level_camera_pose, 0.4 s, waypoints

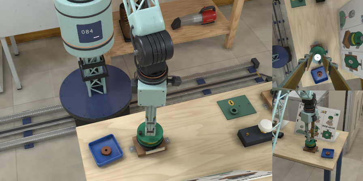R 38 917 667, 0 100 0, -3 0 -100, 46. Camera 1052, -1 75 67, 100 1 0
R510729417500600500497500400046

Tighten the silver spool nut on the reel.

R510727417500600500496500400045
